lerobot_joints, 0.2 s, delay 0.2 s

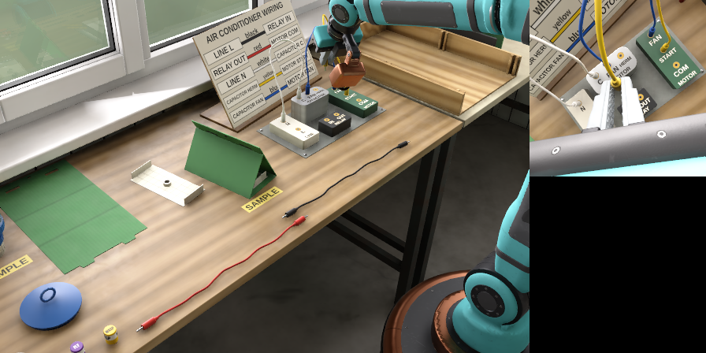R joints 12 -8 112 -17 48 -147, 651 -175 192, 42 -31 -85, -59 -80 0, 11. Base. Camera -52 1072 885, 47 -65 -60, -81 -58 0
{"j1.pos": 12.1, "j2.pos": -8.0, "j3.pos": 112.3, "j4.pos": -17.1, "j5.pos": 47.6, "j6.pos": -147.2, "grip.pos": 10, "forward.pos": 0.0, "left.pos": 0.0, "turn_left.pos": 0.0}

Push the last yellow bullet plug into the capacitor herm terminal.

{"j1.pos": 14.0, "j2.pos": -5.7, "j3.pos": 120.0, "j4.pos": -21.1, "j5.pos": 28.3, "j6.pos": -149.1, "grip.pos": 0, "forward.pos": 0.1, "left.pos": -0.1, "turn_left.pos": 0.0}
